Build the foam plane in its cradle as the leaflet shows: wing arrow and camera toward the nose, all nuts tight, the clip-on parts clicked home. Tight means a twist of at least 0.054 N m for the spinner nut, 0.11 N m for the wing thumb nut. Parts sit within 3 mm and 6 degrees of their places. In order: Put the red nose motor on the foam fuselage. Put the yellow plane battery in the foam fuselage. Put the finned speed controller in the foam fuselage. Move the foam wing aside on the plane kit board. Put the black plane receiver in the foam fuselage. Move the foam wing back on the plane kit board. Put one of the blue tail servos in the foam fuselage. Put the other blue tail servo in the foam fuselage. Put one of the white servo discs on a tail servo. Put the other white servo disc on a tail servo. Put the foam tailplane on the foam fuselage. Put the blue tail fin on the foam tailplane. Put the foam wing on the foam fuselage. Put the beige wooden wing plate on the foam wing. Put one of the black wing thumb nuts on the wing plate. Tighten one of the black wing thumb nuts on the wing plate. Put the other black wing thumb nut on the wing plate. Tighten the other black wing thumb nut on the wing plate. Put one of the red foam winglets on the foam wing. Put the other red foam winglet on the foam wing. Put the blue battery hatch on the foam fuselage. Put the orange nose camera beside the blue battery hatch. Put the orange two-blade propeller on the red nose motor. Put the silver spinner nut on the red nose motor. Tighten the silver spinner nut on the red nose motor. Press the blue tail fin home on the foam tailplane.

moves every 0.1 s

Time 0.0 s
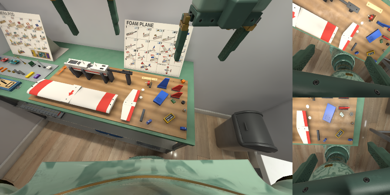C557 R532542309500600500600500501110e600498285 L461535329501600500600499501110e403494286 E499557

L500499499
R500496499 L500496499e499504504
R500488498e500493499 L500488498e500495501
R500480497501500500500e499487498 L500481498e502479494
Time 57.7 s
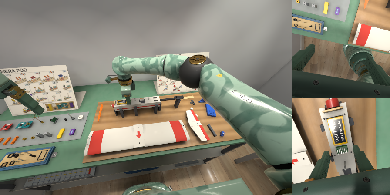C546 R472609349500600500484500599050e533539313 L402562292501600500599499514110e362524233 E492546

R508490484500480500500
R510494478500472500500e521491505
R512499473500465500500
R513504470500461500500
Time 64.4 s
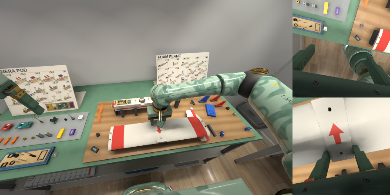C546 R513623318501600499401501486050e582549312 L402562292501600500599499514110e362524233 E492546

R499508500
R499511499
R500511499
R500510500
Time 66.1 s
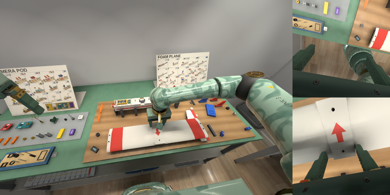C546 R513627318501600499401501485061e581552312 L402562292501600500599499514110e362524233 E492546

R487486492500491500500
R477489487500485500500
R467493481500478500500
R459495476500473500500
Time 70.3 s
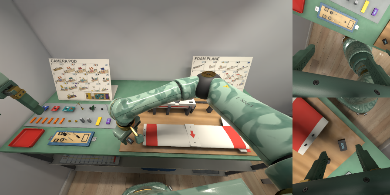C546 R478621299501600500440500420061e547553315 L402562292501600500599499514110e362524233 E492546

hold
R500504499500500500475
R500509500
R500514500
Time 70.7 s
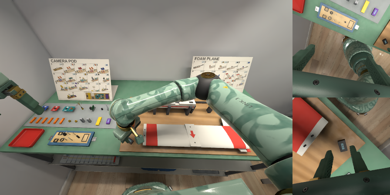C546 R479622299501600500440500420037e547555314 L402562292501600500599499514110e362524234 E492546

R500516499
R500515499
R500512499
R500506500
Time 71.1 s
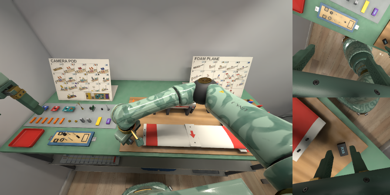C546 R479629299501600500440500420036e547559313 L402562292501600500599499514110e362524234 E492546

hold
hold
hold
R499501500
R498502501500499500500
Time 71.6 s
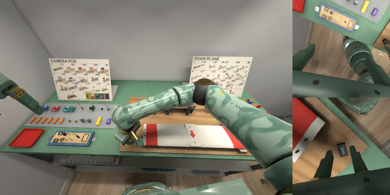C546 R478630299501600500440500420036e547560313 L402562292501600500599499514110e362524234 E492546

R495504503500498500500
R493505504501498500500
R494508503
R497511502500499501500
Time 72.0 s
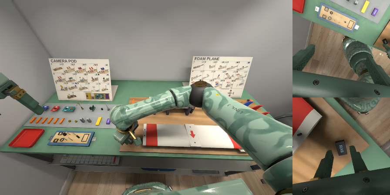C546 R476633300501600500442501418036e545562312 L402562292501600500599499514110e362524234 E492546

R499514501
R500515501
R500510499
hold
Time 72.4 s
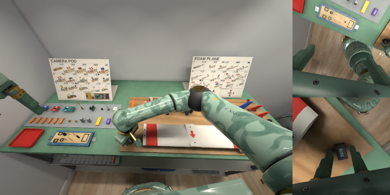C546 R476638301500600500443500418036e545566311 L402562292501600500599499514110e362524233 E492546

hold
hold
R500500500500500500464
hold
hold
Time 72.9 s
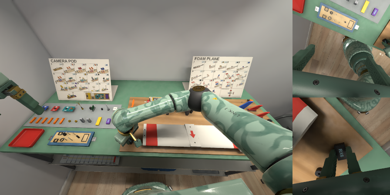C546 R476638301500600500443500418021e545566311 L402562292501600500599499514110e362524233 E492546

hold
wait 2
R500497500
R501493500
R503486502500503500500
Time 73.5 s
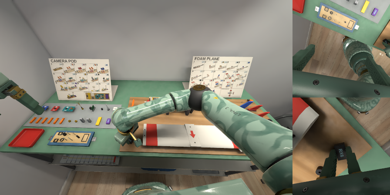C546 R476636301500600500443500418021e545565311 L402562292501600500599499514110e362524233 E492546

R506480504500507500500
R513474509500514500500
R520470515500521499500
R528470521500530499500
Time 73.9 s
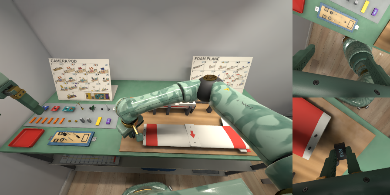C546 R481627304500600501428500431021e551557314 L402562292501600500599499514110e362524233 E492546

R534473525500536499500
R538476528500540500500
R539479528499541500500
R539482529499542500500
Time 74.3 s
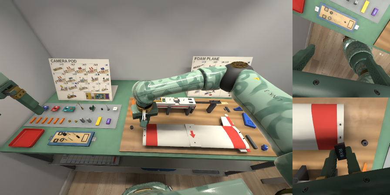C546 R498615317500600500401500487021e566546315 L402562292501600500599499514110e362524233 E492546

R538483529500542499500
R538482529500541499500
R539482529500541499500
R539483529500541500500
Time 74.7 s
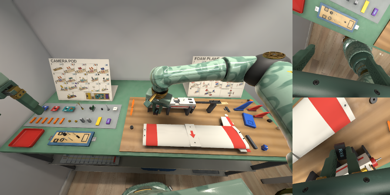C546 R512609328501600501408500540021e580538313 L402562292501600500599499514110e362524233 E492546

R538483529500542500500
R538483529500542500500
R538484528500541500500
R537490528500540500500
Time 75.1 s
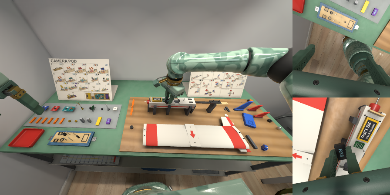C546 R530602342500600500455500589021e591532308 L402562292501600500599499514110e362524233 E492546

R535497526500538500500
R530505523500532499500
R524512518500525499500
R515514511500516500500
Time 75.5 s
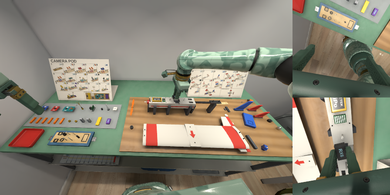C546 R542605350501600500497500600021e595532306 L402562292501600500599499514110e362524233 E492546

R508512506501509500500
R504507503501504500500
hold
hold
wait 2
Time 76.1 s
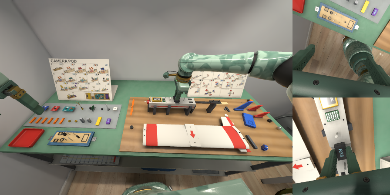C546 R543607352501600501502499600021e596533306 L402562292501600500599499514110e362524233 E492546

R501500499
R502502499
R503504499
R504505499
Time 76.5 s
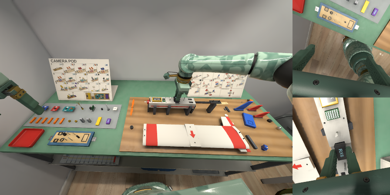C546 R544609352501600500502500600021e596534305 L402562292501600500599499514110e362524233 E492546

R503505499500500501500
R502506499
R501507500
R500508500
